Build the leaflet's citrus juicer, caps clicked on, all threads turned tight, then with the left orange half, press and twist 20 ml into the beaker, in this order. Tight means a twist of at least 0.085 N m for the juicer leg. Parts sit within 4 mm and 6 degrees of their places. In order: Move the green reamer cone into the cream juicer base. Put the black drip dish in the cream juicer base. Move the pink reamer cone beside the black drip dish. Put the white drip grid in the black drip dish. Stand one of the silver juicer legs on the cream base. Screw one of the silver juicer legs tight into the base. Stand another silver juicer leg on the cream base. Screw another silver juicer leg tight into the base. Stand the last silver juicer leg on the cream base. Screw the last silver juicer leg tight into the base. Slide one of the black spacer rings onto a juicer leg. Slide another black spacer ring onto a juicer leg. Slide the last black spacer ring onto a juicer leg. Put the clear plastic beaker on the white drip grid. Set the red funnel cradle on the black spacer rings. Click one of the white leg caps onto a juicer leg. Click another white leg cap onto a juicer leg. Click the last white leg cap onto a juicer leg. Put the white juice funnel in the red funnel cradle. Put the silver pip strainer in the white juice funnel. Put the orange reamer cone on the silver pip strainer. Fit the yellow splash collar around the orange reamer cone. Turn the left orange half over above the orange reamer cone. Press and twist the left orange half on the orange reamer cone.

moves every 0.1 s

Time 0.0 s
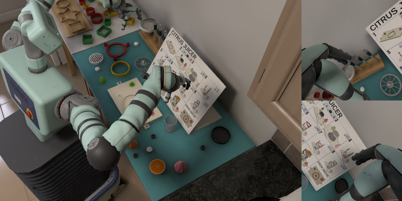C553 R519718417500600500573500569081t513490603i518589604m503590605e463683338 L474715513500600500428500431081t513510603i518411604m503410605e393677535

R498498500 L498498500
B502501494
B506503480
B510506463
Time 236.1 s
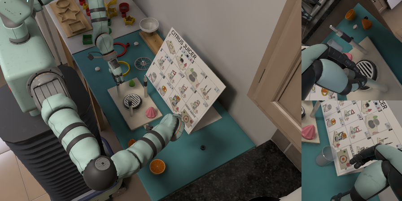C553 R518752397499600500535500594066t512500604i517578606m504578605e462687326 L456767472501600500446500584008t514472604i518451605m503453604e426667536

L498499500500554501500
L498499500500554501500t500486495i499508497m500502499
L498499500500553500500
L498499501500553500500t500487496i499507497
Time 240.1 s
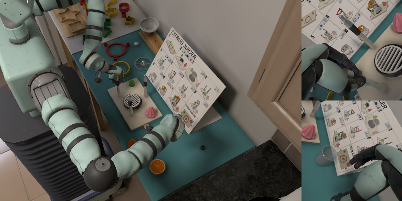C553 R518752397499600500535500594066t512500604i517578606m504578605e462687326 L456767472500600500408500460008t513471604i516451605m504450604e436676520

L499498501500543500500t503478491e485495533
L498498501499552499500t502480492i501515494e483487531
L498498501499555499500t501481492i501513495m500504498
L499498501500556500500t501482493i501512496m500503499e485480519
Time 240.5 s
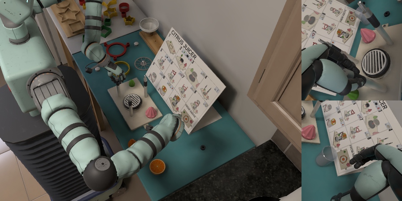C553 R517752398499600500535500594066t512500604i517578606m504578605e462687326 L456767472500600500405500530008t513471604i517451605m504451604e429671532

L499498500500556500500t500483494i500511496
L499498500499556500500t500484494
L499498501499555500500t500485495i499508497m500502499
L499498501500555500500t501486495i499507497
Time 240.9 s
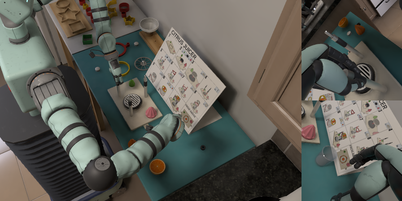C553 R517752398499600500535500594066t512500604i517578606m504578605e462687326 L455767472500600500458500591008t513472604i518452605m503451604e427666534

L499498501500556500500t501487495i499506497
L499498501500556500500t500488496m500501499e512514484
L500498501500555500500t500486495i499507497m500502499
L500498500501555500500t501482493i499510496m500503498
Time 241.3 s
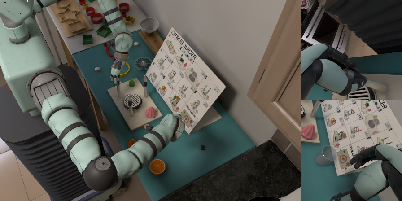C553 R518752397499600500535500594066t512500604i517578606m504578605e462687326 L456767473500600499539500592009t513472604i518451605m503450604e432670527

L499498500501555500500t501481492i499513495m501505498
L499498499500555500500t501480492i499514494
L499498499500555500500t501479492i498514494m500506498e513511462
L499498499501555500500
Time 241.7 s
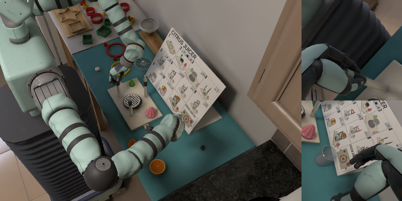C553 R518752397499600500535500594066t512500604i517578606m504578605e462687326 L456767473500600499594500533008t514471604i518451605m504450604e438674512

L499498499501551500500t500485494i499510496m500504498e507504465
L499498499501533500500t500495498i501504498m501501499
L498498499500510500500t500501500i501500500m501499500
L497498500500483500500t500501500i501499500m501499500
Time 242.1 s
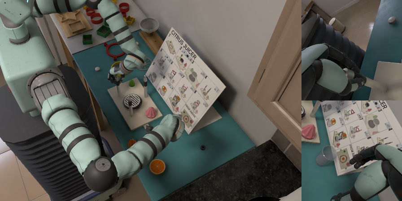C553 R518752397499600500535500594066t512500604i517578606m504578605e462687326 L456767473500600500599500486010t514472604i518450605m504449604e440674503

L497498500500462500500t499502500i501499500m500498500
L498499500500453500500t499502500i501498500m500497500
L498499501500451500500i500498500
L498498501499451500500
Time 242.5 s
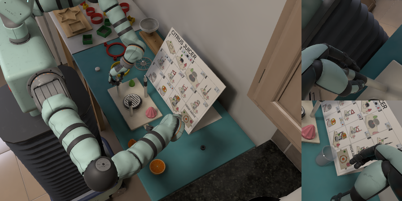C553 R518752397499600500535500594066t512500604i517578606m504578605e462687326 L456767473500600500587500548015t513475604i519448605m504447604e436676518

L498498500499451500500t500501500i499498500m500499500
L498499500500450500500t500502500i499498500m500499500
L498499500500450500500i499498500m500499501
L498498500499451500500m500499501
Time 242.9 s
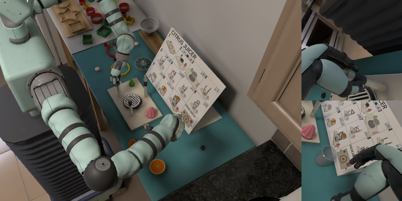C553 R518752397499600500535500594066t512500604i517578606m504578605e462687326 L456767472500600501531499595018t513476604i518446605m504445605e429674533

L498498500499451499500
L498498499499450499500
L499498499499450500500
L499499499500451500500
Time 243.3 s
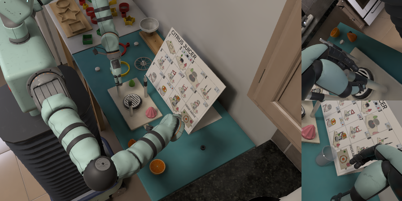C553 R517752397499600500535500594066t512500604i517578606m504578605e462687326 L456767472499600499457500590019t513477604i518445605m504445605e428664532

L499499500500451499500
L499499502501451499500
L498499502501451500500i500502500m500503500
L498499501501451500500i500504500m500505500e508523496
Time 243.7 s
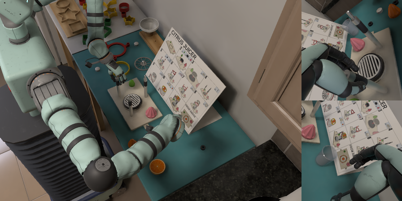C553 R518752397499600500535500594066t512500604i517578606m504578605e462687326 L456767472499600499407500537019t513477604i518445605m504445605e432662524

L498499501501451499500m500505500e506539504
L498500501501451500500i500504500
L498499501501454500500t500492499i500503499m500502499
L498499499502472500500t500498500i500501500m500501500
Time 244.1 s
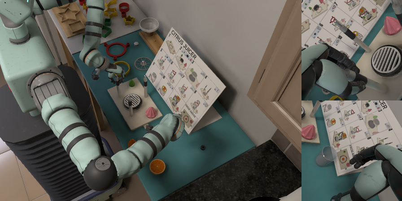C553 R518752398499600500535500594066t512500604i517578606m504578605e462687326 L456767473500600498406499466013t513476604i518450605m504450605e435674521

L498499498502490500500t500496500i500499500
Lt501492497i499506498m500504498
Lt502481493i499513495m500507496
Lt502479491i499515494m500509496
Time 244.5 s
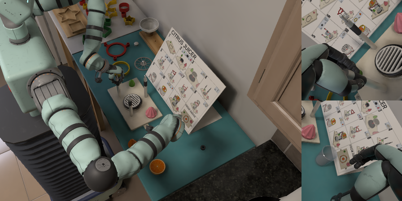C553 R518752397499600500535500594066t512500604i517578606m504578605e462687326 L456767472500600500410500457009t513472603i518451605m504451605e436675518

Lt501483494i499512496m500507497
L499498501500504500500m500507497
L498499501500523500500
L498499501499543500500t501485494i500510496e485497534
